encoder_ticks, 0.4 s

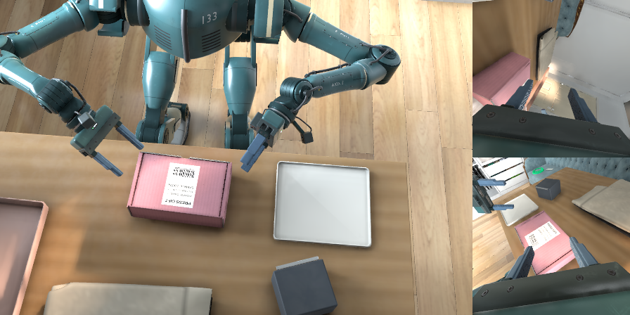R joints 92 51 -69 105 -75 56 -9, 514 -90 171, 38 73 -57, 89 -46 0, 70. L joints 60 70 -44 131 52 -41 -44, 504 184 171, 84 -50 -22, 25 -1 97, 70. Torso joints 118. Base. Camera 1060 195 1315, -44 -3 -90, -8 100 1
3095,2630,1260,3237,1192,2687,1949,70,2731,2845,1544,3536,2644,1577,1551,70,118,0,0,2048

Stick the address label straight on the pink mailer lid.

3095,2630,1260,3238,1192,2686,1949,70,2729,2845,1544,3539,2640,1576,1555,70,118,0,0,2048
